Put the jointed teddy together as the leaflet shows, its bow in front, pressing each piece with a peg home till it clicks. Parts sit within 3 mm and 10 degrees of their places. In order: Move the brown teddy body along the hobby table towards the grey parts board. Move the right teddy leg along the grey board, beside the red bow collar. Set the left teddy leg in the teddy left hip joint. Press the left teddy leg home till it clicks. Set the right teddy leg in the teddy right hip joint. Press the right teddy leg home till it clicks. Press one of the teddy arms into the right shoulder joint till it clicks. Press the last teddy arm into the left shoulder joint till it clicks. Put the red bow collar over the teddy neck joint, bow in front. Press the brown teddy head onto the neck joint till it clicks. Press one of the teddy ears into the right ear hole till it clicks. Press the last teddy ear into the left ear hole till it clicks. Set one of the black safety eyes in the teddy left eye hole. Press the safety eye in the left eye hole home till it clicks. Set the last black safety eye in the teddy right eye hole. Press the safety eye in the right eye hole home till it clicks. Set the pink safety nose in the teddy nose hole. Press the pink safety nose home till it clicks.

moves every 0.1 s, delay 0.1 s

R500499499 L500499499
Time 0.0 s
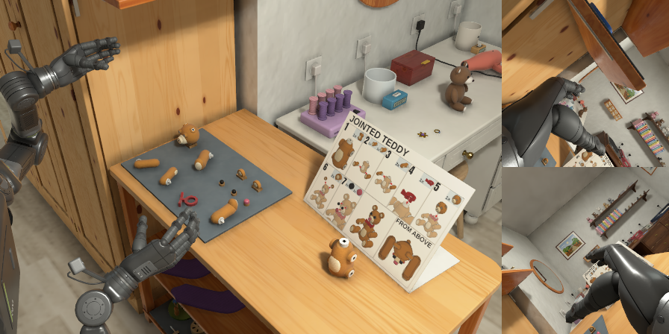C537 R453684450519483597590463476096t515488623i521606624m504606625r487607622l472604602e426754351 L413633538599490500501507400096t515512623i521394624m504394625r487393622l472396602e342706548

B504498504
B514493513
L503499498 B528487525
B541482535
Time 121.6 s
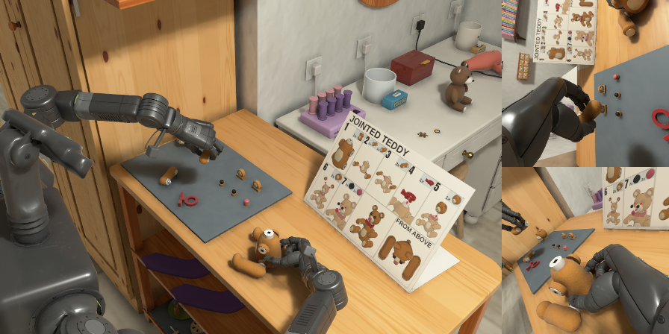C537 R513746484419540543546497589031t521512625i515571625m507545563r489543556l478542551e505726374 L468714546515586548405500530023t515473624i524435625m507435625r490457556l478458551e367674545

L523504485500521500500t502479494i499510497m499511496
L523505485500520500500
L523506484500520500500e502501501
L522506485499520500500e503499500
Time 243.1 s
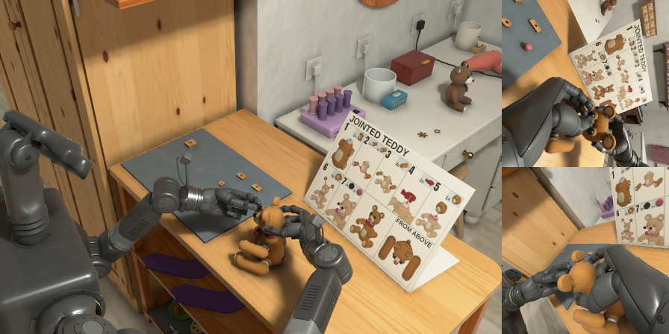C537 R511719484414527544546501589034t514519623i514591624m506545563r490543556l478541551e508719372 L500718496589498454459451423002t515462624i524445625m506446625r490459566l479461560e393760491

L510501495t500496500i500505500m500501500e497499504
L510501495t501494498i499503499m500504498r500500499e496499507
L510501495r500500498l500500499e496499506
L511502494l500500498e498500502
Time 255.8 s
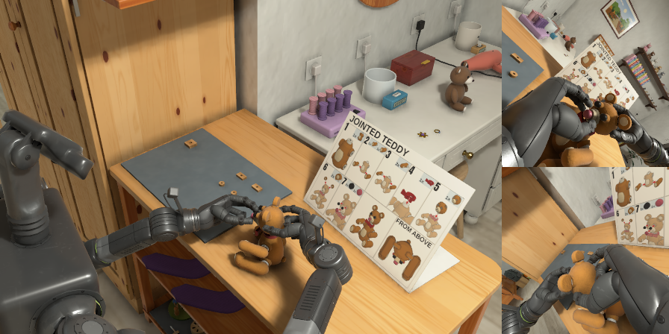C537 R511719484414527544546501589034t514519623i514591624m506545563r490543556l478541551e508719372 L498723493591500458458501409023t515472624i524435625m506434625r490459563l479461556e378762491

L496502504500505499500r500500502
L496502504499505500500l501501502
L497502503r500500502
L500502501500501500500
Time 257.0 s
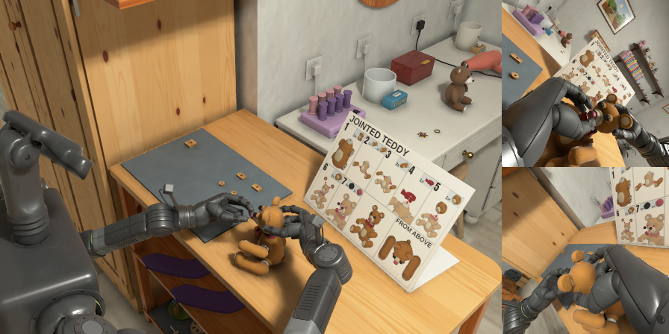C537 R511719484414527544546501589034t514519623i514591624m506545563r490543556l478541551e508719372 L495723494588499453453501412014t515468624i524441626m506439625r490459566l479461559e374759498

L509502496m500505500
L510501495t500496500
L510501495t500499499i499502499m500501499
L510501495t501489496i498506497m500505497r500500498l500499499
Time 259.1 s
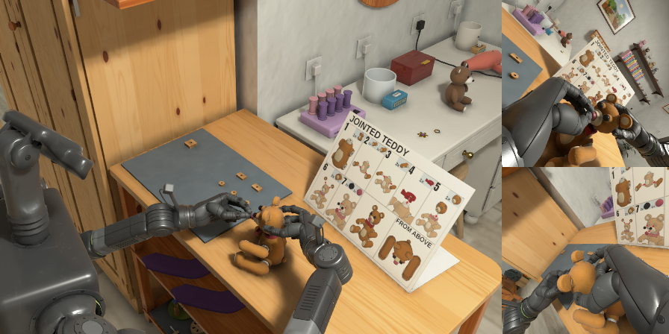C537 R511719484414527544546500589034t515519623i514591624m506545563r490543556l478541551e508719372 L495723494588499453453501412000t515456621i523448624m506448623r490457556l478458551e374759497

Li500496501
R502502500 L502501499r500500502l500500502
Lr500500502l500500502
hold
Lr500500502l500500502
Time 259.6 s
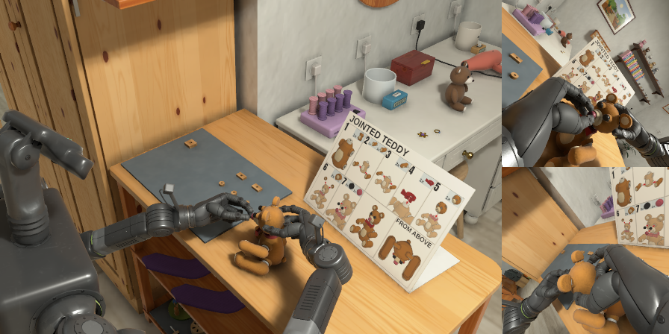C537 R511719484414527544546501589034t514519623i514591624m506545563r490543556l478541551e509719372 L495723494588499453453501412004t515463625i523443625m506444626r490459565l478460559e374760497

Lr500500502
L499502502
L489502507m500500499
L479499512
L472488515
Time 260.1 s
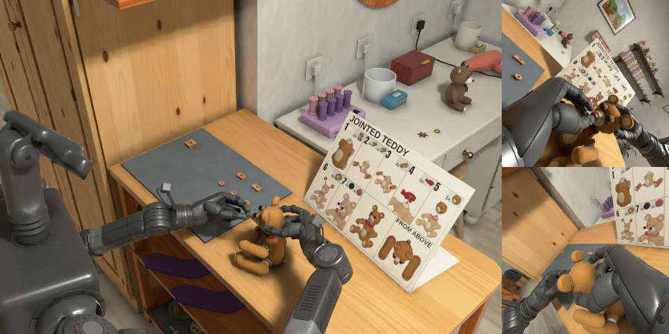C537 R511719484414527544546501589034t514519623i514591624m506545563r490543556l478541551e508719372 L490723497588499453453501412004t515463625i523443625m506444625r490459566l478460560e369758499

R502502500 L470479517
L470475517
L475477514
L487487508
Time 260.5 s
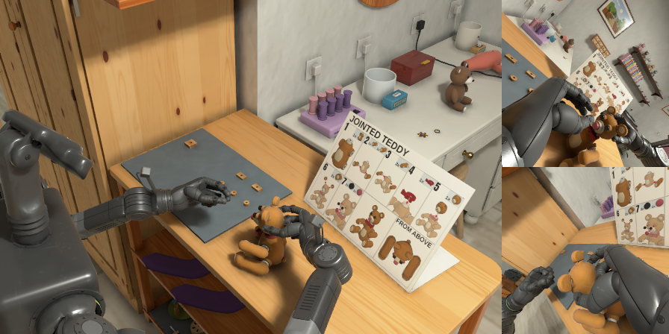C537 R511719484414527544546501589034t514519623i514591624m506545563r490543556l478541551e508719372 L478713503588499453453501412004t515463625i523443625m506444625r490459566l478460560e358751508

L497496502
hold
hold
R503504500t504535489i506447488
R503506500t501517496i502475499
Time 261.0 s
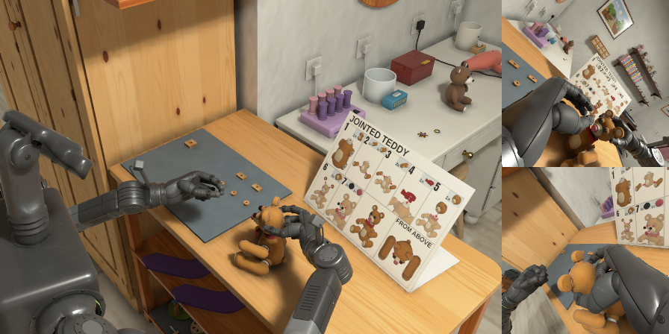C537 R511719484414527544546501589034t514519623i514591624m506545563r490543556l478541551e508719372 L476712504588499453453501412004t515463625i523443625m506444625r490459566l478460560e357750509

R503507500t499500500i500501500
R503507500t499500500
R503507500t499500500i499503500
Ri499500500 L503501500
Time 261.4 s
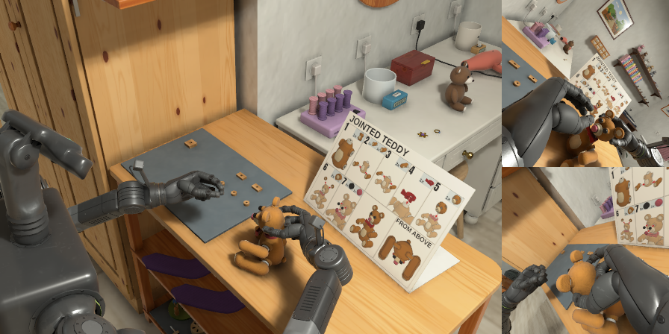C537 R511720484414527544546500589038t515516624i515593624m506545563r490543556l478541551e508720372 L476712504588499453453501412004t515463625i523443625m506444625r490459566l478460560e357750509

Rt500501501i500492502m500498512r500497510l501498508
Rt501510499i501482501m500498510r500497509
Rt502523496i502471499m500499506r500499505l500499504
Rt503537489i503460494m500500497r500501498l500501498
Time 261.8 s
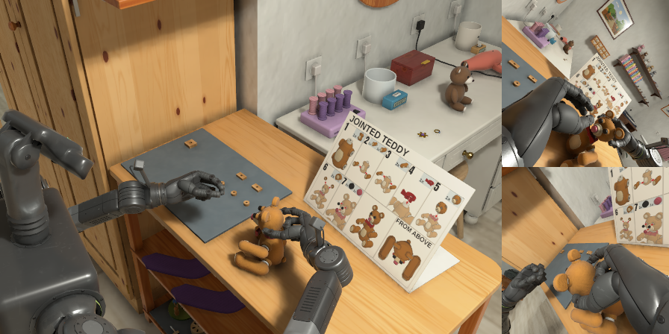C537 R511721484414527544546501589036t515515624i515590625m506543572r490540564l479539558e508720372 L476712504588499453453501412004t515463625i523443625m506444625r490459566l478460560e357750509

R502503500t504545485i504454490m500500497r500500497
R502504500t504542486i504455491m500500497r500500497l501501498
R503505500t503538488i503458492m500500497r500501497l501501498
R503506500t502532491i502464495r500501497l500501498
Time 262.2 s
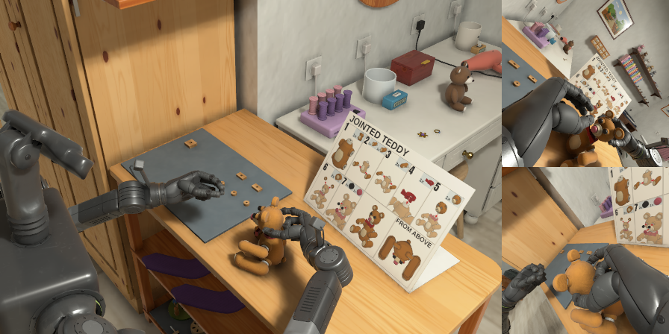C537 R511721484414527544546500589034t516517624i516590625m506543568r490541561l479541555e508720372 L476712504588499453453501412004t515463625i523443625m506444625r490459566l478460560e357750509

Rt500524494i501471497m500500497r500501497l500500498
Rt499518497i501479500m500500497r500501497l500500498
Rt498513498i500484500
Rt498510498i500488500m500501498l500501498
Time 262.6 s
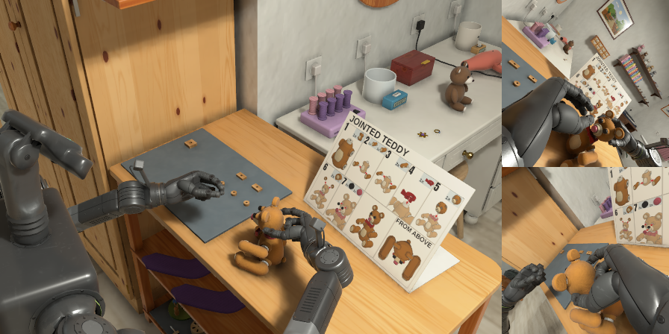C537 R512721484414527544546500589035t517516624i516590625m506543564r490542557l478541552e508720372 L476712504588499453453501412004t515463625i523443625m506444625r490459566l478460560e357750509

Rr500501499
Rt498517497i500481499m500502500r500501500l500501500
R503505500500500501500t499526495i501472498l500500501
R503505500500500502500t499531492i501466496
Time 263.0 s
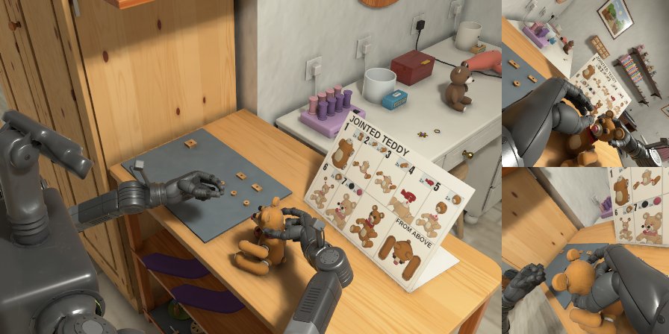C537 R512721484414527544546500589037t517516624i516590625m506545563r490543556l478542551e508720372 L476712504588499453453501412004t515463625i523443625m506444625r490459566l478460560e357750509

R504506500500500503500l500499500
Ri501468497m500500499
Rt500528494i502469497
R502506501499500501500t499526494i501471497
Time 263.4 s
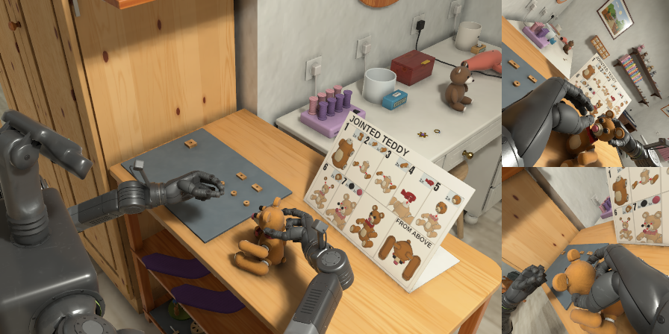C537 R512721484414524544546501589036t516517624i516590625m506545563r490543556l478541551e508721373 L476712504588499453453501412004t515463625i523443625m506444625r490459566l478460560e357750509

Rt499523495i501473498r500500499
Rt498520496i500477499l501501500
Rt498518497i500479499
R502502500500500500500t498517497i501480499
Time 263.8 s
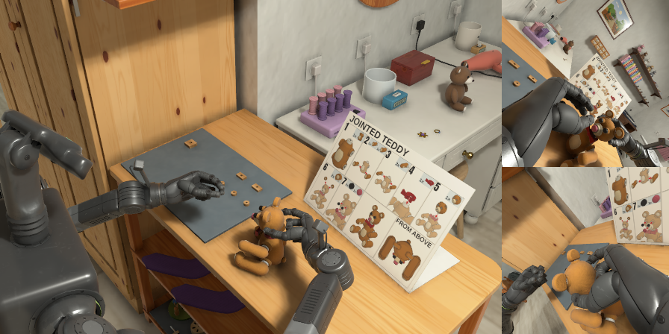C537 R512721484414524544546501589037t517516624i516590625m506545563r490543556l478542551e507721373 L476712504588499453453501412004t515463625i523443625m506444625r490459566l478460560e357750509

hold
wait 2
R502502500
hold
hold
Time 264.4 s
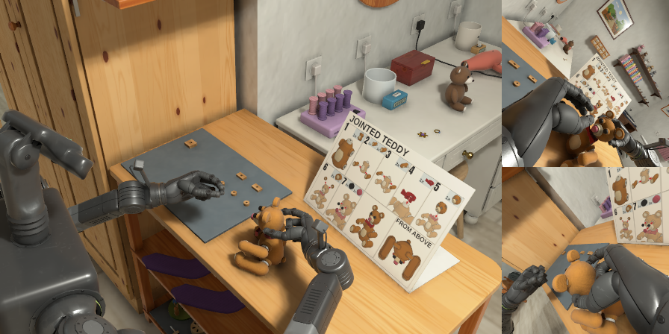C537 R512721484414524544546501589037t515515624i516590625m506545563r490543556l478542551e507721373 L476712504588499453453501412004t515463625i523443625m506444625r490459566l478460560e357750509

hold
Rt499513498i500486500
Rt500504500i500496500
Rt500499500i500501500
R502502500t500499500i500501500
Rt500498500i500502500
Rt500498500i500502500
Rt500491500i500506500m500499502r500499502l500499501
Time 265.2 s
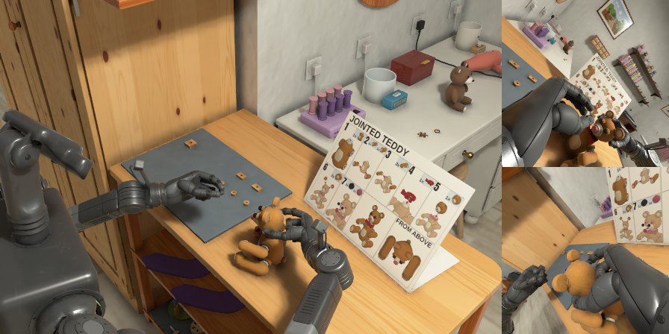C537 R512721484414524545546501589041t516513624i516593625m506545563r490543556l478542551e507721372 L476712504588499453453501412004t515463625i523443625m506444625r490459566l478460560e357750509

Rt500485500i500509500m500499506r500498504l500498503
Rt499487500i499506500r500499503l501498506
Ri499501501m500500506r500499506l500499504
R505502499i499496501m500500506r500499505
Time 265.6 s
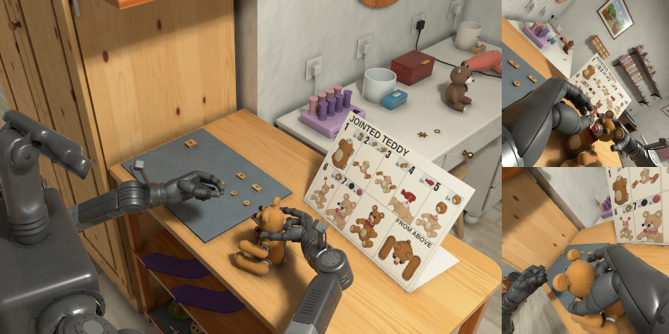C537 R512721484414524544546501589059t515499625i515601625m506544569r490541560l479540556e507721372 L476712504588499453453501412004t515463625i523443625m506444625r490459566l478460560e357750509

R515501495t500499500i500496500r500500504l500500502
R525498490i500497500r500500502
R534489485499500500500m500500501r500500502
R536479484m500500501l500500501
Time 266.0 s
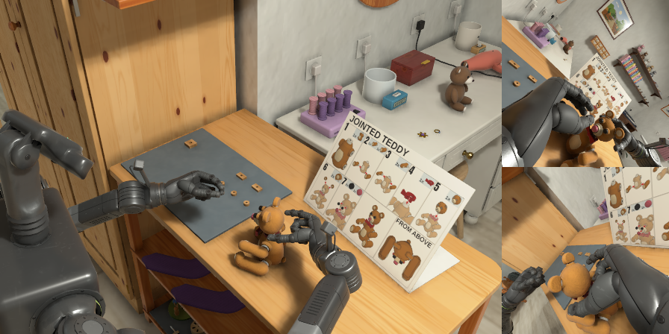C537 R519719480414524544546501589057t515498625i515596626m506544573r490541565l478540558e509719373 L476712504588499453453501412004t515463625i523443625m506444625r490459566l478460560e357750509

R535473485l500500501
R528474488
R518483492
Rl501499501
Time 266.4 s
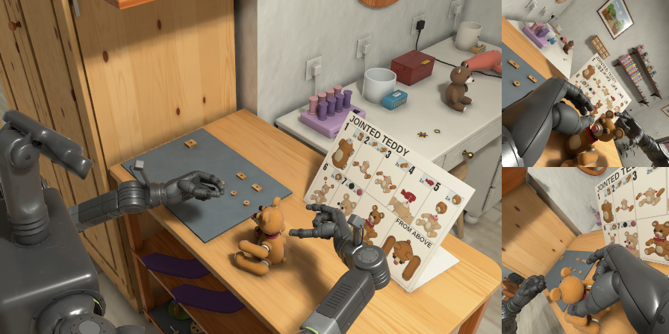C537 R530709475414524544546502589058t515498625i515596626m506544574r490541566l478540559e511712375 L476712504588499453453501412004t515463625i523443625m506444625r490459566l478460560e357750509

R504502500
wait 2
L501500500t500506499i500495500m500494500
L500498501t500511499i500489500m500488500
L498495502t500516500i500484500m500484501
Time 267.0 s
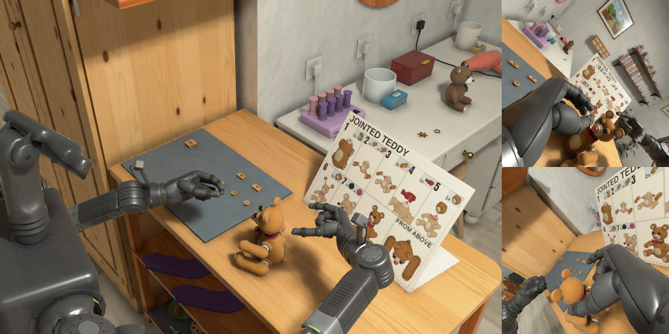C537 R530709475414524544546502589058t515498625i515596626m506544574r490540566l479539560e511711375 L476712504588499453453501412009t515465624i523441625m506441625r490459566l478460560e356749510

L498494502t500518500i500482500m500482501
L498494502t500519500i500482500m500482500
L498495502m500488500
L498495502
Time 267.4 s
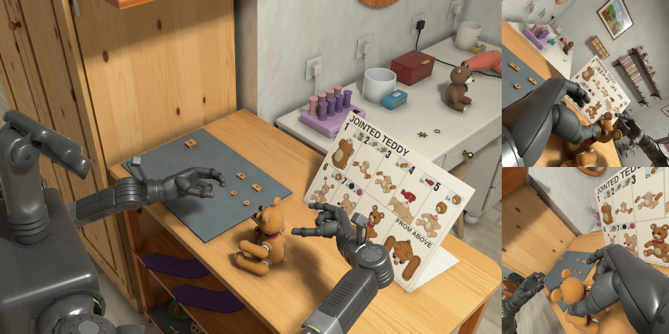C537 R530709475414524544546502589058t515498625i515596626m506544574r490540566l479539560e511711375 L474709505588499453453501412052t515486624i523420625m506419625r490459566l478460560e355747512

L499496502
L500498501
hold
hold
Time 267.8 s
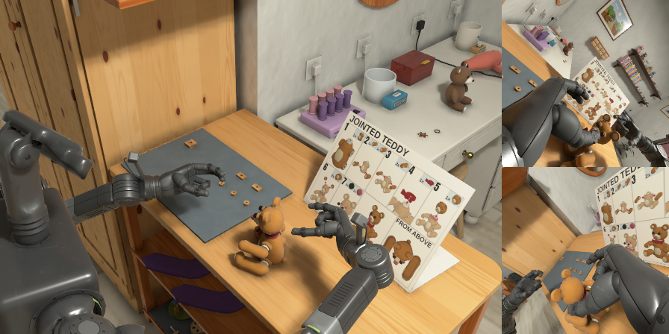C537 R530709475414524544546502589058t515498625i515596626m506544574r490540566l479539560e511711375 L473707506588499453453501412060t515491624i523416625m506416625r490459566l478460560e354746513

L503501500
hold
hold
hold
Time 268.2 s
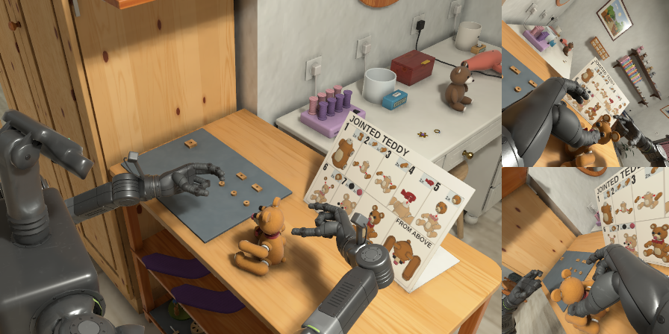C537 R530709475414524544546502589058t515498625i515596626m506544574r490540566l479539560e511711375 L473707506588499453453501412060t515491624i523416625m506416625r490459566l478460560e355746513

hold
hold
hold
